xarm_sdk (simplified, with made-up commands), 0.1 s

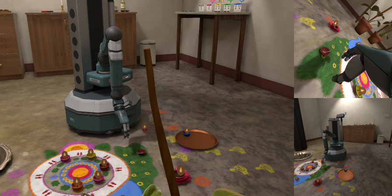R 437 -195 121, 0 -1 -100, 88 -48 0, 68, tips 15 5 124, 21 88 126, 4 89 125. Base. Camera 1453 -1146 815, -63 71 -32, 75 66 0
arm.set_servo_cartesian([436.7, -194.6, 120.6, 179.9, 0.4, 61.3])
arm.set_gripper_position(604)
arm.move_thumb(15.1, 5.2, 124.4)
arm.move_index(21.0, 88.2, 125.7)
arm.move_middle(3.6, 88.5, 125.4)
base.move(0.0, 0.0, 0.0)

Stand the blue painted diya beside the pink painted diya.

arm.set_servo_cartesian([464.9, -128.3, 119.5, 180.3, 0.2, 70.3])
arm.set_gripper_position(607)
arm.move_thumb(15.3, 4.9, 124.4)
arm.move_index(21.0, 88.4, 125.7)
arm.move_middle(3.6, 88.7, 125.4)
